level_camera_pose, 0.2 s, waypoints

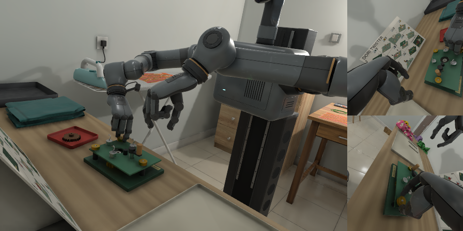R -133 358 779, -7 100 -7, 46 -3 -89, 11, tips 13 27 123, 25 63 125, 6 45 64, -14 43 56. L -4 219 571, 0 100 -1, 97 0 24, 17, tips 16 -23 123, 26 -70 125, 6 -43 75, -13 -40 67. Camera 426, 4 32 95, 99 -13 0
R467589445493600493546497411011t500500500i500500500m500500500r500500500 L499555393500600499597500524017t500500500i500500500m500500500r500500500

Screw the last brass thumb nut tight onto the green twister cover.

R467586445493600493546497411013t500499500i500502500m500499501 L499555393500600499597500524018i501501500
